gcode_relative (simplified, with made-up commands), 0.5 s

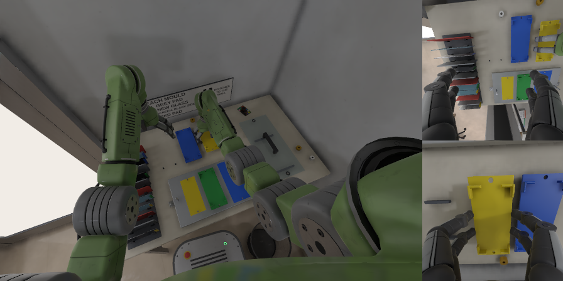R 597 -131 43, 0 0 -100, -11 99 0, 63, tips 18 -40 146, 18 39 146, -18 40 146, -18 -40 146. L 522 95 248, 0 0 -100, 0 -100 0, 126, tips 18 74 147, 18 -74 147, -18 -74 147, -18 74 147. Base. Head -15 58. Camera 103 -18 820, 51 -14 -85, -26 -97 0

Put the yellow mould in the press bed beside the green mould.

T1 G91 G1 X-102.6 Y53.5 Z18.8 A0.0 B0.0 C0.0 S48.2
T2 G91 G1 X-0.6 Y0.1 Z0.3
